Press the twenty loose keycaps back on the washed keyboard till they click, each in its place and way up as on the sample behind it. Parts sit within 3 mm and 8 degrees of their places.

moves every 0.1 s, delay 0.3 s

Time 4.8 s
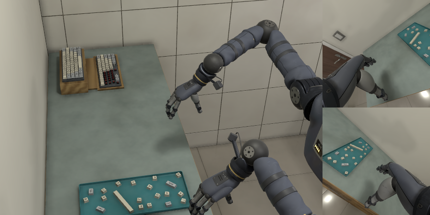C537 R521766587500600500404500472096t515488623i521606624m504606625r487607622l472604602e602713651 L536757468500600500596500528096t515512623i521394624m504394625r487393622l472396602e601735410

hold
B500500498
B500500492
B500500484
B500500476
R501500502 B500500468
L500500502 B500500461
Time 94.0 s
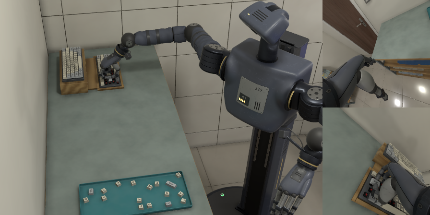C537 R435812713500600500402500482004t517533607i518559608m507545563r490543556l478542551e537755726 L593765477500600500567500574096t515512623i521394624m504394625r487393622l472396602e686742505

R500507500
R500505500
hold
R500502500t500505497i501495497
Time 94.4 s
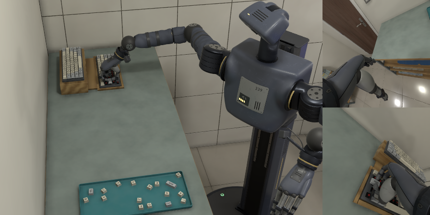C537 R435815712500600499401500484004t517533607i518559608m507545563r490543556l478542551e537755726 L593765477500600500567500574096t515512623i521394624m504394625r487393622l472396602e686742505

Rt500502499i500498499
R500500500t500499500i500501500
Rt500497501i499502500
hold
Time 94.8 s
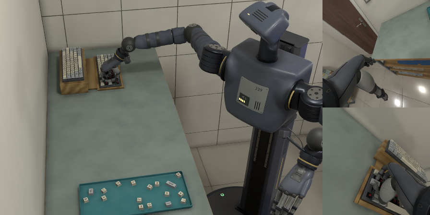C537 R435816712500600499401500484004t517533606i518559608m507545563r490543556l478542551e537756726 L593765477500600500567500574096t515512623i521394624m504394625r487393622l472396602e686742505

Rt501500500i500503500m500499504r500499502l500498503
Rm500499506r500498506l500499503
Rm500500506r500499505l501498506
Rm499500506r500499503l500499503
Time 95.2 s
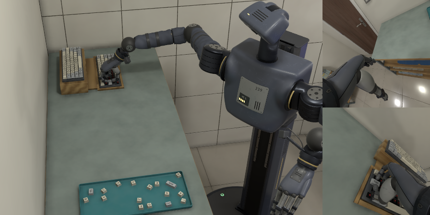C537 R435816712500600499401500484007t517531607i518562608m507544565r490542557l478541552e537756726 L593765477500600500567500574096t515512623i521394624m504394625r487393622l472396602e686742505

Rm499500505r500500502l500500503
Rm500500504r500500502l500500502
R500498500r500500502
R501491498r500500502l501500501
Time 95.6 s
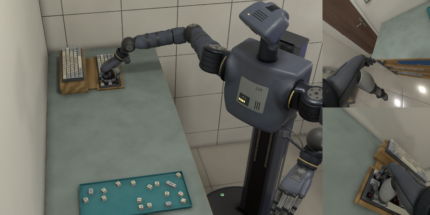C537 R435816712500600499401500484006t517532607i518563608m506544572r490541562l478540557e537756726 L593765477500600500567500574096t515512623i521394624m504394625r487393622l472396602e686742505

R502484492m500500501r500500502l501500501
R505484477500501500500e503496501
R509486461t500498500i499501500r500499501l500499501
R511489452500501500500r500499501
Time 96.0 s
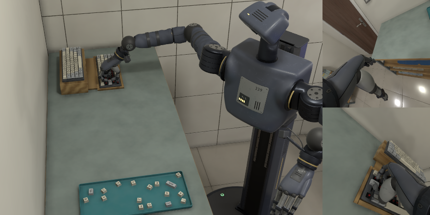C537 R435812711500600499401500484006t517532607i518563608m506544574r490541565l479540558e537754726 L593765477500600500567500574096t515512623i521394624m504394625r487393622l472396602e686742505

R512492449500502500500e497497500
R512495448500502500500e493500499
R513498448e488503497
R513499448500501500500
